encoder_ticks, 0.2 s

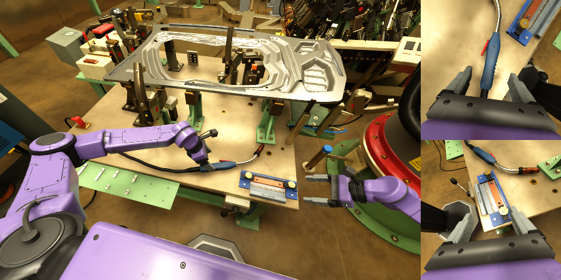R joints 70 88 83 109 119 58 -103, 422 -288 112, 13 73 -67, 98 -17 0, 81. L joints 68 54 92 114 58 66 -24, 466 108 92, 15 -40 -90, -91 -41 2, 80. Torso joints 678. Base. Head 14 53. Camera 122 18 706, 58 15 -80, 24 -97 0
2848,3046,2995,3289,3403,2705,875,81,2825,2666,3093,3344,2711,2794,1772,80,678,0,0,2048,2207,2651

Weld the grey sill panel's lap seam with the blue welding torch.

2848,3047,2995,3290,3403,2705,876,81,2777,2820,3147,3449,2814,2638,1725,80,678,0,0,2048,2207,2650
